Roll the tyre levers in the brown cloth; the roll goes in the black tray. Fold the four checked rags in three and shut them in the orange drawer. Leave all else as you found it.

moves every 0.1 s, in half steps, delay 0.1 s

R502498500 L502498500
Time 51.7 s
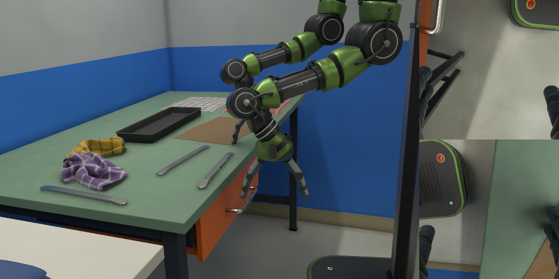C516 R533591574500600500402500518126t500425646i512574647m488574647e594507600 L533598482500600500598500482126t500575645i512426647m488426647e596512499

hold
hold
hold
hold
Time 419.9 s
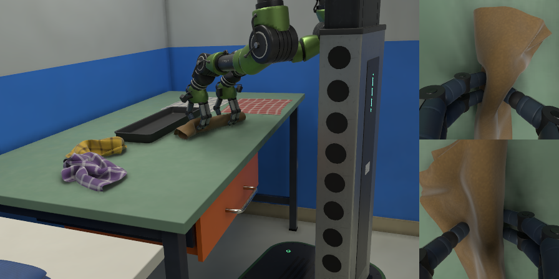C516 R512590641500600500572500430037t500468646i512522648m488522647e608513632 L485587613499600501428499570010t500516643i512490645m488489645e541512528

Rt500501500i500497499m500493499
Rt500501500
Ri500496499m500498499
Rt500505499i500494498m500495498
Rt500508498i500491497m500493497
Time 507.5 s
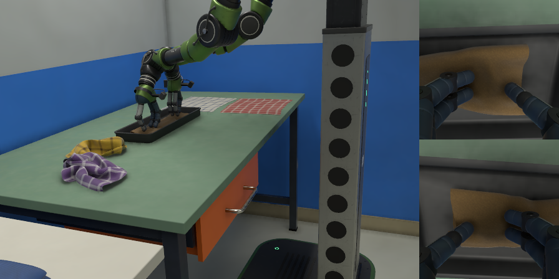C516 R461585672500600500475500403036t500473646i512526647m488526646e538501648 L438585617500600500450500414035t500527645i512475646m488474647e506502575

R514502496i500501500 L513502494
R510502498i500499499m500501501 Li500497501
R507502497 Li500497501
Rm500502501
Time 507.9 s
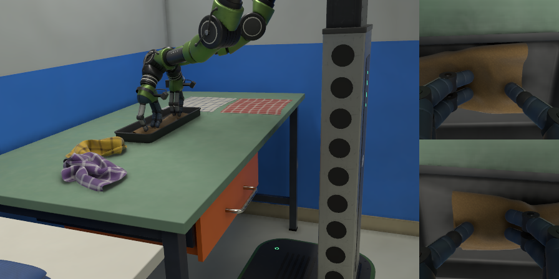C516 R462585672500600500475500403036t500473646i512527647m488525646e540502647 L440585617500600500450500414036t500527645i512474647m488474647e507503573

hold
hold
hold
Rm500503502 Li500498501
hold
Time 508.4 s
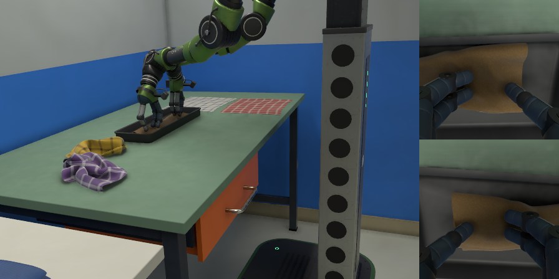C516 R463585672500600500475500403035t500473646i512526646m488525646e540502647 L440585617500600500450500414036t500527645i512473647m488474647e507503573

hold
Rm500504501
hold
Li500499501
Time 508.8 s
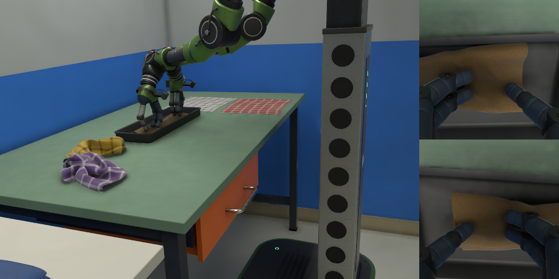C516 R463585672500600500475500403036t500473646i512526646m488526647e540502647 L440585617500600500450500414036t500527645i512473647m488474647e507503573

hold
hold
hold
Ri500500501
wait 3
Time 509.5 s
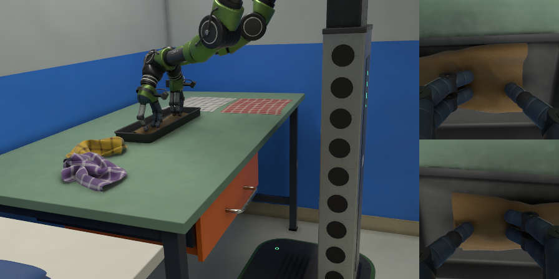C516 R463585672500600500475500403036t500473646i512526647m488526647e540502647 L440585617500600500450500414036t500527645i512474647m488474647e507503573

hold
hold
hold
Li500499500
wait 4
Li500499501
Rt500496500i500505500m500507501 Lt500504500i500494501m500495500
R502498499t500488500i500515499m500517500 L503496496t500513500i500484501m500487500
R503492501t500484500i500522499m500524499 L503490496t500516500i500477500m500484500
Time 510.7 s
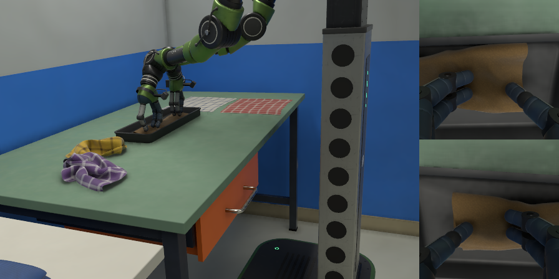C516 R463585672500600500475500403040t500471646i512528647m488528647e540502647 L440585617500600500450500414040t500529646i512473646m488472647e507503573

R505478502500498500500i500521499m500523499 L502476495500502500500i500477499
R507464506498494501500i500507500m500513499 L498464492500504500500i500483499
R510458513496484502500i500499500m500498500 L495458485504514498500i500499500
R513460523493474503500i500496501m500493501 L494460474507526497500i500506500
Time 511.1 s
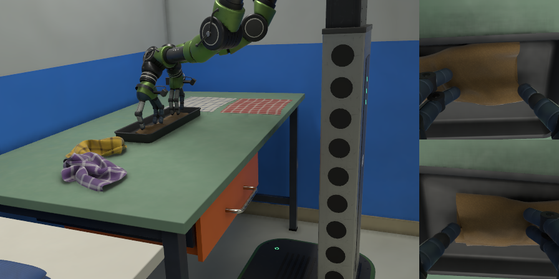C516 R463582672500600500477500403075t500457646i512547646m488551646e542503647 L440582616500600500448501414073t500543646i512448646m488458647e509504572

R515468528491464504500i500497500m500493500 L492468468510536498500i500508500
R517474532490460507500i500498500m500496500 L490476465511540499500i500505500
R516480530490458507500 L490482465513542499500
R515482533491458509500 L488484466513542499500
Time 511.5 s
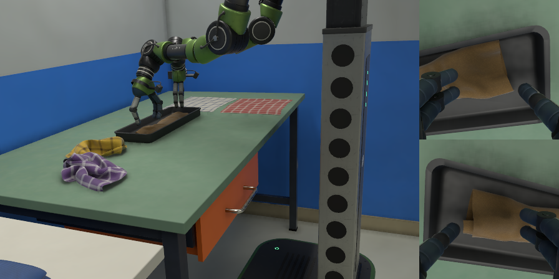C516 R465577677498600494496494400070t500456646i512543646m488544646e549506648 L438576611502600505433506426070t500544645i512456646m488458647e513507565

R514484531491456509500m500499500 L488484466513544500500
R517486532492456511500 L490486465513542500500
R514488531492456511500 L491488467514542502500
R515490528490458511500 L492490468514542502500
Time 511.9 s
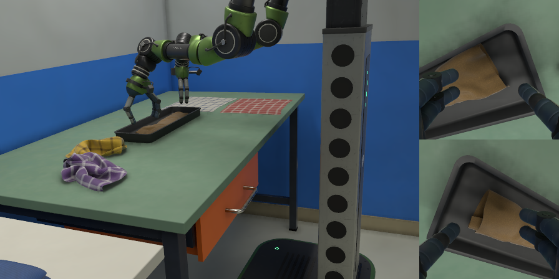C516 R467574682496599488521489403070t500456646i512543646m488543646e556509650 L436574606505599512417511445069t500544645i512457646m488458647e517510559

R515492528491458513500 L492492468515542504500
R515492528491458513500 L491492471515542504500
R515492528493458514500 L491494471515542504500
R515494526493458514500 L491492471515542504500
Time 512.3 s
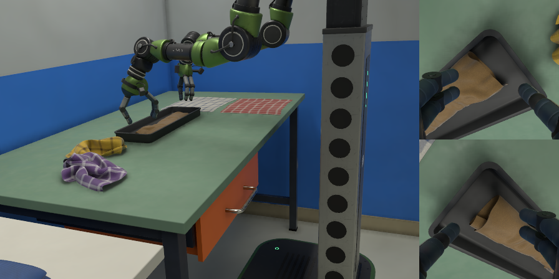C516 R469573686493598481545486412070t500456646i512543646m488543646e562510651 L435573601508598518406513467069t500544645i512457646m488458647e521511553

R515494526493458514500 L493494470516542506500
R513494527493460514500 L491492471516540506500
R514494524493466514500 L492494473514536507500
R509494520495472513500 L492494477511530506500
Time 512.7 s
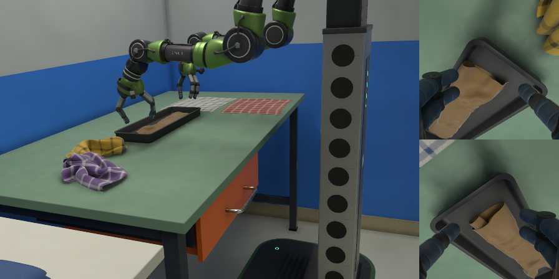C516 R471572690491596475565487425070t500456646i512543646m488543646e565511652 L433572597510596525401513491069t500544645i512457646m488458647e524512550

R509496514496478511500 L495496485509522505500
R506496508 L498496490506514504500
R504498505499492503500
hold
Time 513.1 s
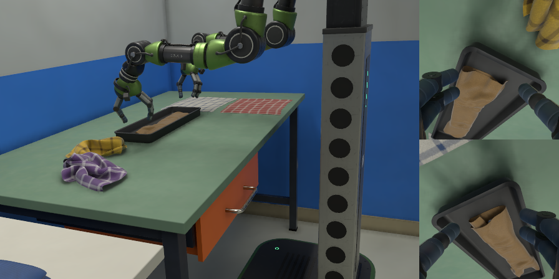C516 R472572693489595472574489434070t500456646i512543646m488543646e567511653 L432571594511595528401510504069t500544645i512457646m488458647e524512548

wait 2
R502498499
hold
Rt500508500i500491500m500491500 Lt500492500i500509500m500508500
R501500497502504499500t500512500i500488500m500488500 L504500500499496498500t500488500i500512500m500512500
R500500491503510496500t500512500i500488500m500488500 L506500504496490497500t500488500i500512500m500512500
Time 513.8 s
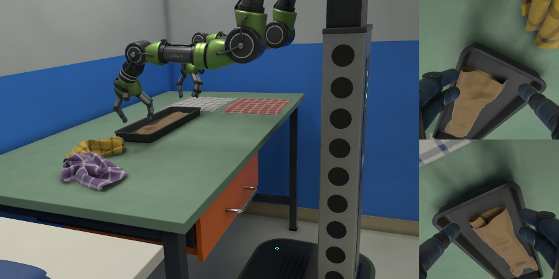C516 R472571693489595472575489434066t500458646i512541646m488541647e566511654 L432571594511595528401510505066t500542646i512458646m488459647e525512548

R500500487504516494500t500503500i500498500m500498500 L509502509492484497500t500497500i500502500m500502500
R498502481505524491500t500511497i500491498m500491498 L511502515488476497500t500489497i500509498m500509498
R497502475507532488500t500502500i500498500m500498500 L516502519486468498500t500498500i500502500m500501500
R495504471508538485500t500511498i500492499m500492499 L519502522483462497500t500489498i500508499m500509499
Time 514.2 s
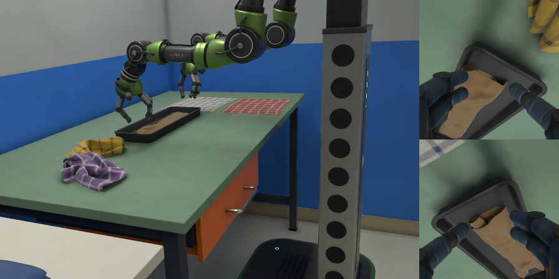C516 R472572691490596474569488429045t500469645i512531646m488531646e567511653 L433572595511596526401512497045t500531645i512469646m488469646e525512549

R494502469510542484500t500499501i500499501m500499501 L520502524483458497500t500501501i500501501m500501501
R494502469511544486500t500506499i500495500m500495500 L521504526481458498500t500494499i500505499m500505499
R494504468511544486500t500496501i500501501m500501501 L519504526481456498500t500504501i500499501m500499501
R494504468512544488500 L519504526482456500500
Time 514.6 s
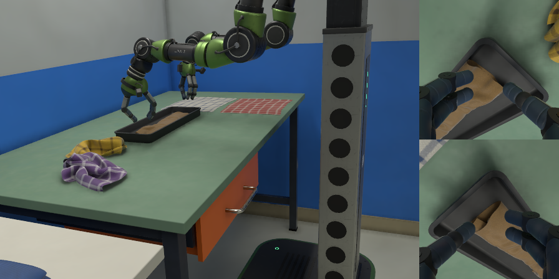C516 R471572687493598481550487414034t500475645i512526646m488526646e565511651 L436573599508598519404512474034t500525645i512474646m488474646e524512551

R494504468512544488500 L521504526483454501500m500498501
R494506469513544490500 L521504526483454501500m500499500
R494506469513546490500 L521508526485454501500
R496512469511546490500 L520510524487454501500
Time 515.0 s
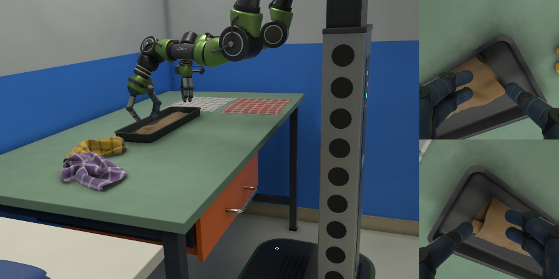C516 R470574681496599490523491403038t500472645i512527647m488527647e560510649 L439574604504600509416508446038t500528645i512473647m488473647e521511556

R495516467509546491500 L521516526489454501500
R495522467508546494500 L523520525489454501500
R495524467506548495500 L523524525491454500500
R496528469505548496500 L523526525492454502500
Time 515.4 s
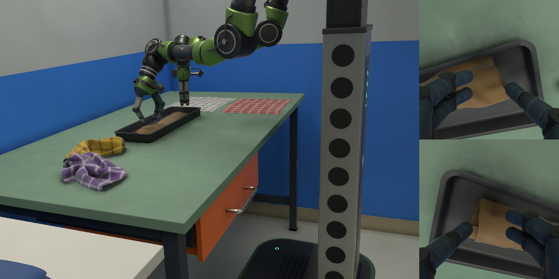C516 R469576677498600495500495400038t500472645i512527647m488527647e555509648 L442576607502600504430504428038t500528645i512473647m488473647e518510560

R496532469505546496500 L523532525494454501500
R498536472505538496500 L519534522494460501500
R499538478504528498500 L516540515496472500500
R500536487502518499500 L511536508498484501500
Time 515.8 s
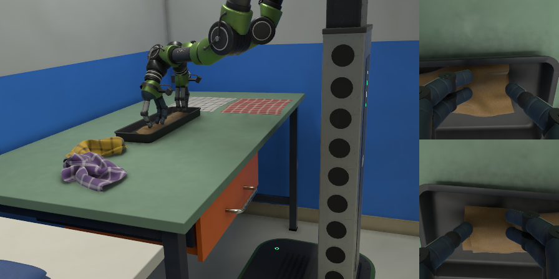C516 R468582672500600499475499403038t500472645i512527647m488527647e548506647 L445581611500600501451501413038t500528645i512473647m488473647e514507567

R501528493 L505528502500492500500
R501518497 L504518500
hold
hold
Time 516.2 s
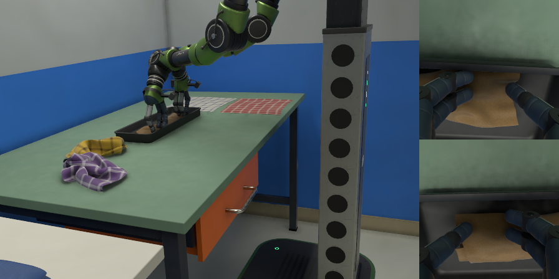C516 R468586670499600499467499406037t500472645i512527647m488525645e544504647 L446585613500600500458500409037t500528645i512474646m488474646e512506569

L501512497m500498501
Rm500503502 Lm500497502
R504512500m500503503 Li500498501
Rm500504503
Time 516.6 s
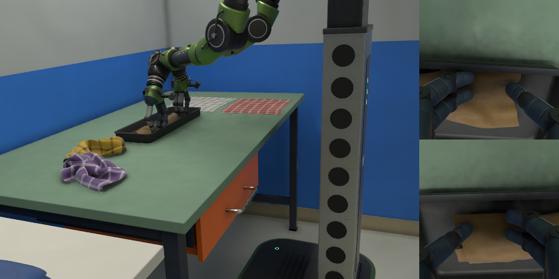C516 R468586670499600499467499406037t500472645i512527647m488525645e544504647 L446586613500600501458501409036t500528645i512474646m488475645e512506569

R504514500 L503514496
R504516500 Li500497501m500496503
R504518500m500505504 L503518496
R504520500 L503520496m500495503
R501500502502500499500m500506504 L500500500498500501500m500494503
R503500501501500497500m500507504 L501500497497500499500
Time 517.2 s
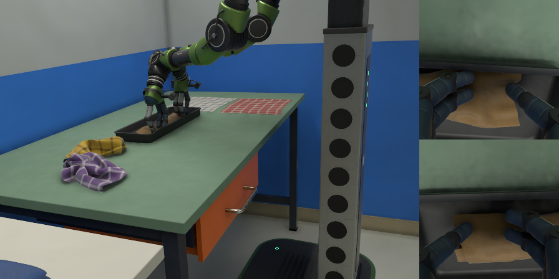C516 R468586670498600499467498406036t500472645i512527647m488524645e544504647 L446586613500600502458501409036t500528645i512474646m488475645e512506570

Rm500508504 Li500496501m500493503
Rm500508503 Li500497501
Li500498501
R504506498
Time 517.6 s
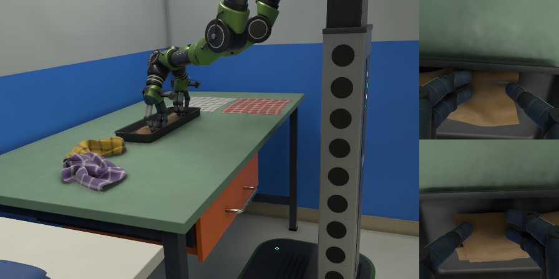C516 R468585671499600499467499406037t500472645i512527647m488526647e545505647 L446585613500600501458501409039t500528645i512471647m488474647e512506569

Rm500508502 Li500500501m500494502
R504506498t500495501i500506500m500514502 L503504496t500506501i500494500m500487502
R504502498501498497500t500486500i500514500m500525500 L503500496t500514500i500484499m500477500
R504494498t500479500i500521500m500536498 L503494496t500522500i500474498m500466498
R504482498t500475500i500525500m500543494 L504482498497502499500t500525500i500475499m500458495
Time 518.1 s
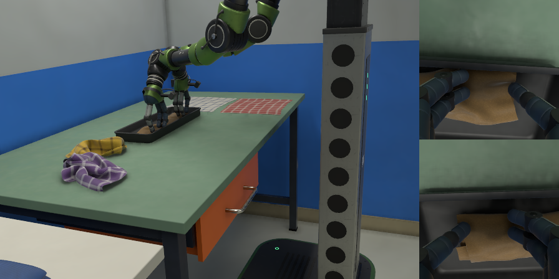C516 R468585671499600499467499406057t500463646i512535647m488539648e545505647 L446585613500600501458501409059t500537646i512461647m488462648e512506569

R504468498502496499500t500474500i500527500m500544490 L502468499497504499500t500524500i500477499m500456490
R501456497502490499500t500474499i500523500m500537488 L503456501498510501500t500526500i500481501m500471494
R503456496502482499500t500483500i500514500m500511499 L503456501498518501500t500518499i500488500m500490499
R501468497502474499500t500491499i500510499m500491506 L504468503498528501500i500492500m500508505
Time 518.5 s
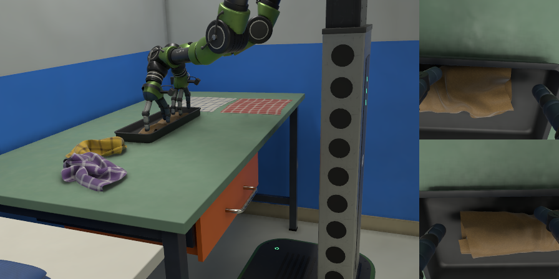C516 R468581670500600500469500405123t500434646i512564648m488586640e547506646 L446581613501600500456500410123t500566647i512434647m488416641e513507568

R498480496502468499500m500484508 L500480504498534501500m500512505
R496490497500464500500m500489505 L501492506500536500500m500509504
R497496495500462500500m500495502 L499494507501536502500
R498496496500462500500 L501496506501536502500
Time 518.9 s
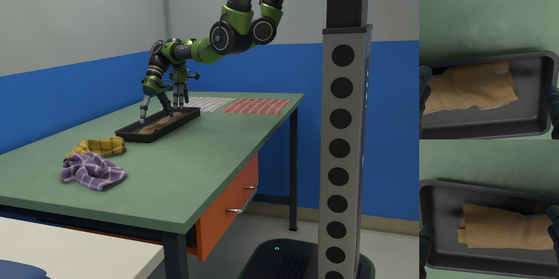C516 R467577670500600500485500401126t500425645i512574647m488576645e550507646 L446577613500600499442499419126t500575645i512426647m488424646e516508566

R497496495502464499500 L501494506501538502500
R497496495503464501500 L502496504500538500500
R499496494503464501500 L500496504500538500500
R497496495501462502500 L500496504500536500500
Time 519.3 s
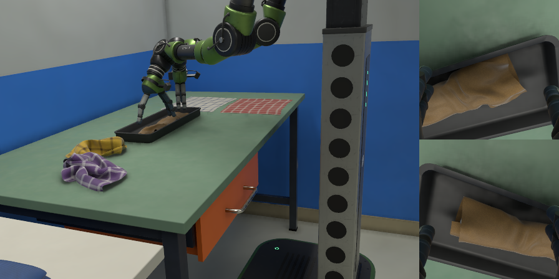C516 R467577669501600501506501400126t500425645i512574647m488575646e553508645 L446576615500600499426499433126t500575645i512426647m488426647e518509564

R498496496500462500500 L501496506500536500500
R498496496500462500500 L501496506501536502500
R498496496500464500500 L501496506499538503500
R496496495500464500500 L501496506501538502500
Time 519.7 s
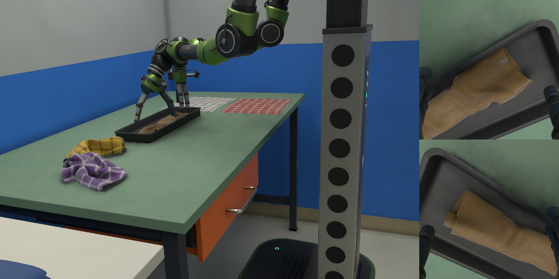C516 R466576669501600501527501404126t500425645i512574647m488575646e556509645 L446576616500600499414499450126t500575645i512426647m488426647e520510562

R497498493500464500500 L502498508500536500500
R496500491500464500500 L502500510500536500500
R495500489501464502500 L501500513500536500500
R492502488501462502500 L504502514500538500500
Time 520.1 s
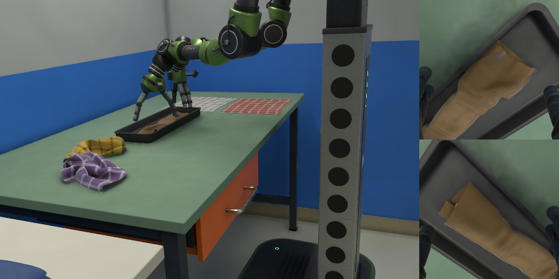C516 R465576668501600501546501411126t500425645i512574647m488575646e559510645 L446576617499600499405499469126t500575645i512426647m488426647e522510560

R491504486501462502500 L505504515500538500500
R491506486500462500500 L505504515501538502500
R493506486500464500500 L505504515501536502500
R493504486500464500500 L505504515500536500500
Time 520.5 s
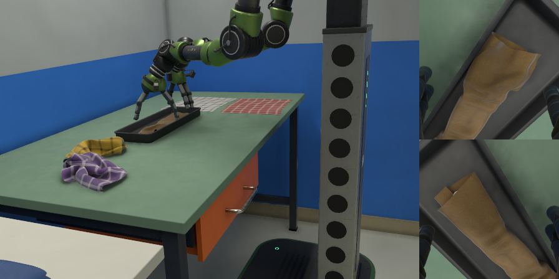C516 R464577666500600502564501423126t500425645i512574647m488575646e561510645 L446576620499600499401499490126t500575645i512426647m488426647e523511559

R493504486500464500500 L506504517500536500500
R491504486498462501500 L506504517502536499500
R491504486498462501500 L506504517502536499500
R491504486499464503500 L505504515502536499500
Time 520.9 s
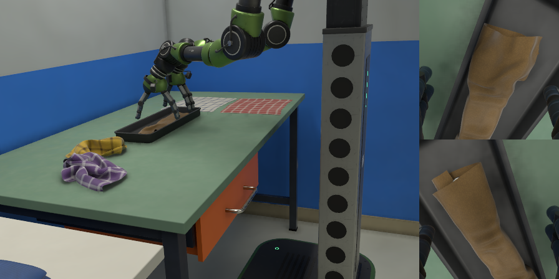C516 R462578663500600502580501440126t500425645i512574647m488575646e562511645 L447577623499600499401499513126t500575645i512426647m488426647e524511558

R491504486501466502500 L505504515501536502500
R494504487501470502500 L504504514501532502500
R495504489500476500500 L505502511501526502500
R498502492500482500500 L503502507502518499500
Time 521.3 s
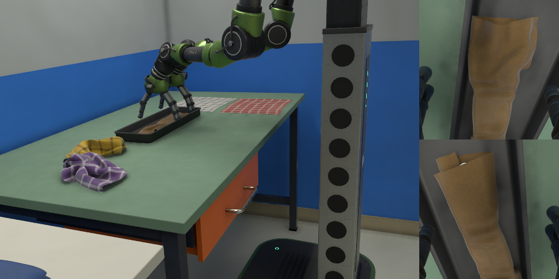C516 R461578661499600502589502455126t500425645i512574647m488575646e562511645 L447578625498600500405498530126t500575645i512426647m488426647e524511558

R498500496498488501500
R501500497 L503500501500506500500
hold
hold
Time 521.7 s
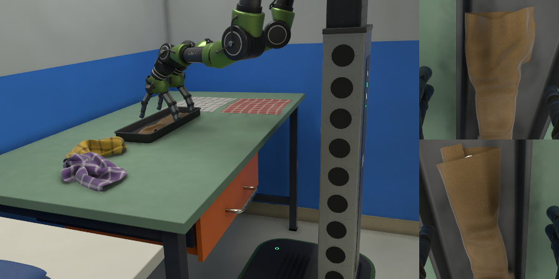C516 R460579660499600501593501462126t500425645i512574647m488575646e562511645 L447578626498600500408499538126t500575645i512426647m488426647e524511557

hold
R502500499 L502502499
R502504499 L502504499
R500510500 L500512500
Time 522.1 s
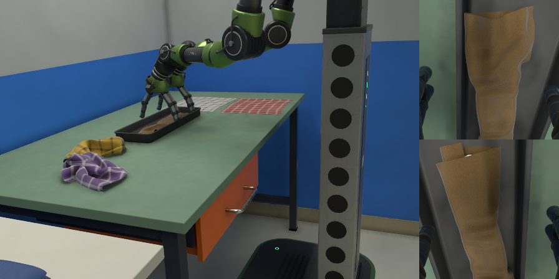C516 R460579660499600501593501463126t500425645i512574647m488575646e562511645 L448579626498600500408498538126t500575645i512426647m488426647e524511557

R500518500 L501518502501500497500
R500524500499500498500 L501526502
R500530500 L501530502
R500534500 L501536502
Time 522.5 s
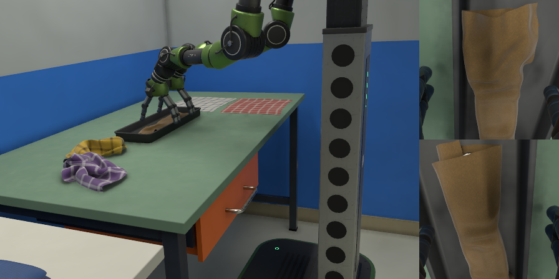C516 R460582660500600501593501463126t500425645i512574647m488575646e562511645 L447582626499600500408499538126t500575645i512426647m488426647e523511558

R499536498 L501536502500498500500
R504534498 L506534499
R509528496500500500500 L513528494499498498500
R516518492 L524518491
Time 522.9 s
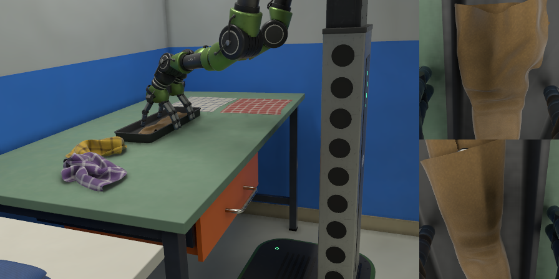C516 R460588660500600501593500463126t500425645i512574647m488575646e560510646 L448588627500600500407500538126t500575645i512426647m488426647e522511559

R522508490 L530508488
R524502491 L532502487
R523498492 L527500487
R517498494 L522498490
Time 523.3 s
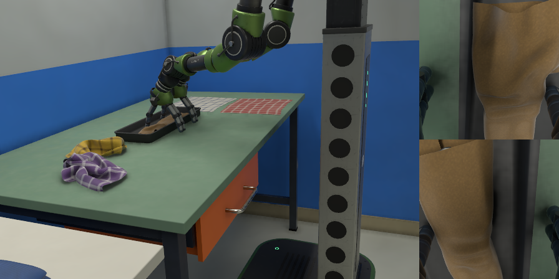C516 R463590659500600501593500462126t500425645i512574647m488575646e562511645 L452589625500600500407500537126t500575645i512426647m488426647e524511557

R511500495 L514500493
R507500497
Rt500500501
hold
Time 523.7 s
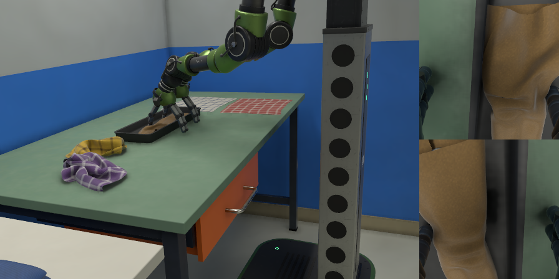C516 R465590658500600501593500462126t500424645i512574647m488575646e564511645 L454590624500600500407500537126t500576645i512426647m488426647e526512555

L504498498t500499501
hold
hold
Rt500502500
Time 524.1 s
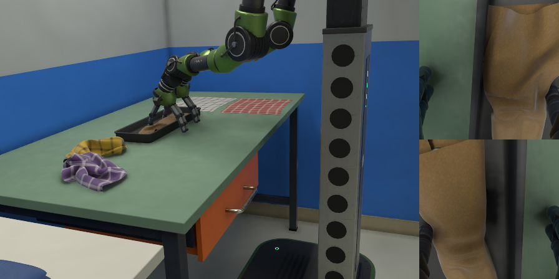C516 R465590658500600501593500462126t500424645i512574647m488575646e564511645 L454589624500600500407500537126t500576645i512426647m488426647e527512555

R504500498 L505500497
R507500497 L507500497
R509498496 L511498495
R512498497t500502501 L511498495
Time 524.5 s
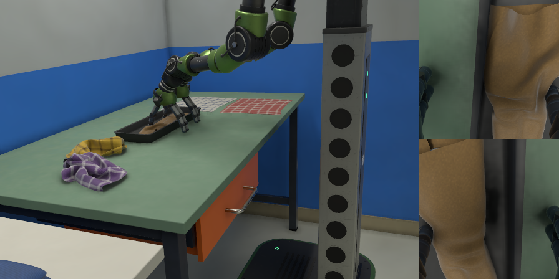C516 R465590658500600501593500462126t500424645i512574647m488575646e565511645 L455590624500600500407500537126t500576646i512426647m488426647e527512555

R512498497 L511498495
R511500495 L512500497
R509500496 L512500497t500498501
R509500496 L512500497
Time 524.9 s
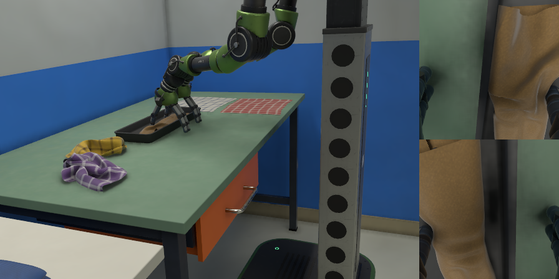C516 R467590658500600501593500462126t500424645i512574647m488575646e566512645 L456590623500600500407500537126t500576645i512426647m488426647e528512554

R509498496 L511498495
R511498495 L511498495
R511498495 L511498495t500497501
R511500495 L511500495t500497500
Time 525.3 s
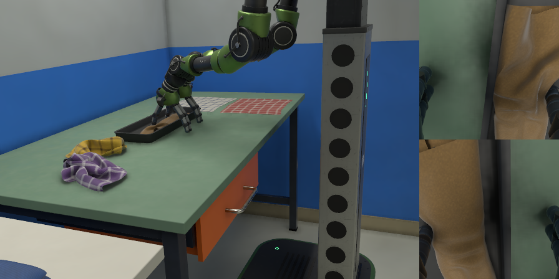C516 R468590657500600501593500462126t500424645i512574647m488575646e567512644 L457589623500600500407500537126t500576646i512426647m488426647e529512553

R509498496 L511500495
R509498496t500503501 L511500495
R509498496 L512500497t500497501
R509500496t500502501
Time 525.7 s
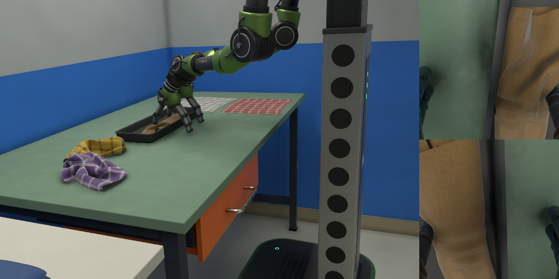C516 R469590657500600501593500462126t500425645i512574647m488575646e569512644 L459589622500600500407500537126t500576645i512426647m488426647e530513552

hold
Rt500501501 L504498498
Lt500497502
hold
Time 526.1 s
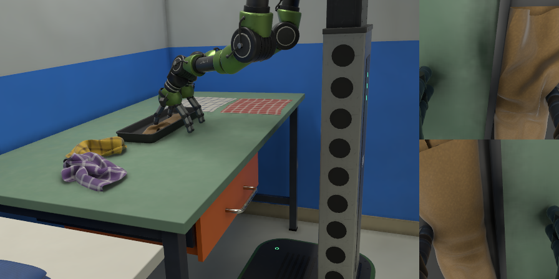C516 R470590656500600501593500462126t500425646i512574647m488575646e570512644 L460590622500600500407500537126t500575645i512426647m488426647e530513551

hold
hold
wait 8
R504498500t500501500 L504500498
R506498499
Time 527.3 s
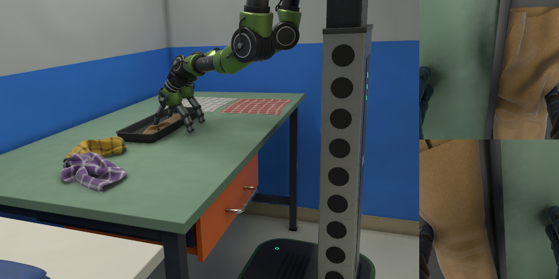C516 R470590656500600501593500462126t500425646i512574647m488575646e570512644 L460589622500600500407500537126t500575646i512426647m488426647e531513551

R508500498 L505500497
R507500497
R507498497 L507500497
R507498497
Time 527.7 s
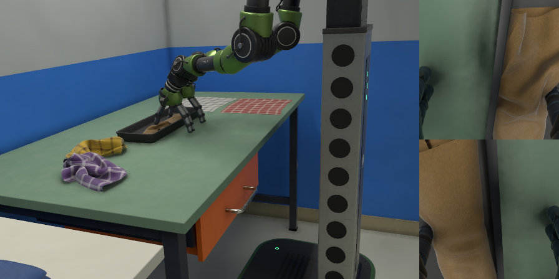C516 R471590656500600501593500462126t500425645i512574647m488575646e571512644 L460589622500600500407500537126t500575645i512426647m488426647e531513551

R507498497 L507500497
R507500497
R509500496 L505500497
L505500497
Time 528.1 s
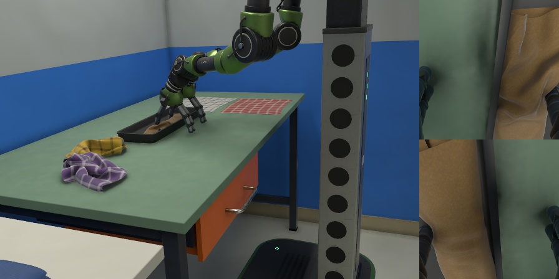C516 R471590656500600501593500462126t500424645i512574647m488575646e571512644 L461589621500600500407500537126t500575645i512426647m488426647e531513551

R509500496 L507500497
Rt500502501
R509498496 L505498497
L505498497
